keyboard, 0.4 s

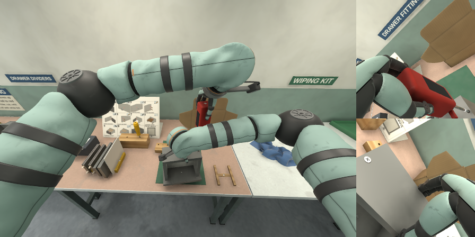R 27 439 342, 21 98 1, -9 1 100, 74, tips 9 -3 105, 18 84 105, 3 84 105. L 90 229 348, -2 100 0, 25 1 -97, 35, tips 12 -15 104, 18 -62 105, 4 -63 105. Base. Camera 631, 0 59 81, 100 0 0

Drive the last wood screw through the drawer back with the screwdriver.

R> x15 L> d1 f8 w1 x15
